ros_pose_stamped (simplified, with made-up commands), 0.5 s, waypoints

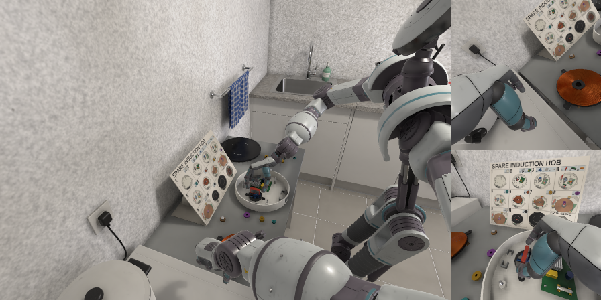R 528 -17 851, 1 55 -83, 100 -1 0, 37, tips 21 18 153, 22 97 154, 9 54 92. L 522 501 955, 1 0 -100, -95 31 -1, 50, tips 21 -10 153, 21 -106 155, 8 -54 93. Base. Camera 301 879 1702, 33 -76 -56, -93 -37 -4
right_pose: {position: {x: 0.5280, y: -0.0167, z: 0.8515}, orientation: {x: -0.681, y: -0.672, z: -0.205, w: 0.204}}
right_gripper: {position: 0.0374}
right_thumb: {thumb_x: 0.0211, thumb_y: 0.0179, thumb_z: 0.1529}
right_index: {index_x: 0.0217, index_y: 0.0974, index_z: 0.1543}
right_middle: {middle_x: 0.0088, middle_y: 0.0541, middle_z: 0.0923}
left_pose: {position: {x: 0.5218, y: 0.5007, z: 0.9549}, orientation: {x: -0.589, y: 0.808, z: -0.002, w: 0.002}}
left_gripper: {position: 0.0496}
left_thumb: {thumb_x: 0.0212, thumb_y: -0.0101, thumb_z: 0.1530}
left_index: {index_x: 0.0210, index_y: -0.1059, index_z: 0.1545}
left_middle: {middle_x: 0.0084, middle_y: -0.0544, middle_z: 0.0926}
base: {forward: 0.0000, left: 0.0000, turn_left: 0.000}

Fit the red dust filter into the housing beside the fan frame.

right_pose: {position: {x: 0.5290, y: -0.0171, z: 0.8504}, orientation: {x: -0.682, y: -0.672, z: -0.205, w: 0.204}}
right_gripper: {position: 0.0290}
right_thumb: {thumb_x: 0.0211, thumb_y: 0.0229, thumb_z: 0.1529}
right_index: {index_x: 0.0212, index_y: 0.0910, index_z: 0.1543}
right_middle: {middle_x: 0.0088, middle_y: 0.0541, middle_z: 0.0925}
left_pose: {position: {x: 0.5220, y: 0.5005, z: 0.9548}, orientation: {x: -0.589, y: 0.808, z: -0.002, w: 0.003}}
left_gripper: {position: 0.0494}
left_thumb: {thumb_x: 0.0212, thumb_y: -0.0104, thumb_z: 0.1530}
left_index: {index_x: 0.0210, index_y: -0.1061, index_z: 0.1545}
left_middle: {middle_x: 0.0084, middle_y: -0.0540, middle_z: 0.0918}
base: {forward: 0.0000, left: -0.0001, turn_left: 0.000}
